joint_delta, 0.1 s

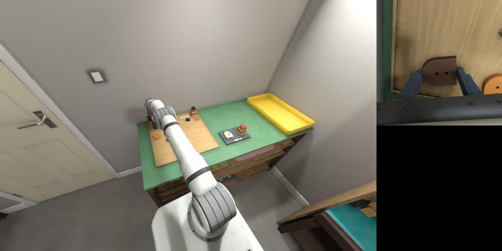R joints -4 76 41 0 63 81, 803 52 823, 0 0 -100, -97 -22 0, 61. Torso joints 544. Base. Head -25 45. Camera -2 116 1578, 64 -30 -71, -42 -91 0

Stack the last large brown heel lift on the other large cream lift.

R503477524500499497492 B500500500 E500500
